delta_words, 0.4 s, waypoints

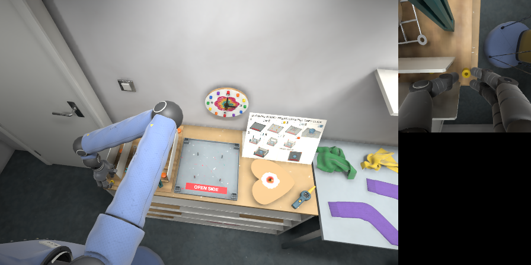R -508 1254 465, 0 100 0, -20 0 -98, 24, tips 0 -24 176, 15 22 178, -15 23 178. Base. Camera 1312, 0 85 53, 100 0 0

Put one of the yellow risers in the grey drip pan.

R down 24 tipaway 0 close 12t500506500i500493500m500492500 B500500500
